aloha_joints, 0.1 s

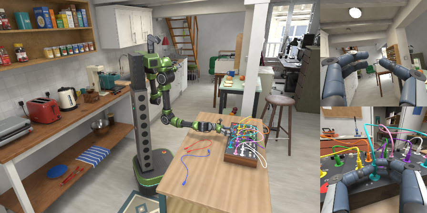R joints 56 -5 103 71 -40 19, 459 -659 92, 53 -85 -5, -84 -53 8, 1, tips 0 -7 125, 12 11 130, -12 11 130. L joints 41 1 143 58 -53 29, 496 474 450, 69 52 51, 69 -69 -22, 21, tips 0 20 130, 12 -18 131, -12 -18 131. Torso joints 529. Base. Camera -446 -1693 877, 28 88 -39, 95 -32 -5
[0.714, 0.026, 2.501, 1.006, -0.917, 0.504, 0.17, 0.000, 0.020, 0.130, 0.012, -0.018, 0.131, -0.012, -0.018, 0.131, 0.976, -0.082, 1.803, 1.245, -0.705, 0.323, 0.01, 0.000, -0.007, 0.125, 0.012, 0.011, 0.130, -0.012, 0.011, 0.130, 0.529, 0.000, 0.000, 0.000]

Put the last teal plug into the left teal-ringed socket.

[0.712, 0.027, 2.501, 1.003, -0.916, 0.506, 0.16, 0.000, 0.020, 0.130, 0.012, -0.018, 0.131, -0.012, -0.019, 0.131, 0.977, -0.080, 1.795, 1.252, -0.705, 0.315, 0.00, 0.000, 0.010, 0.112, 0.012, -0.007, 0.119, -0.012, -0.008, 0.118, 0.528, 0.000, 0.000, 0.000]
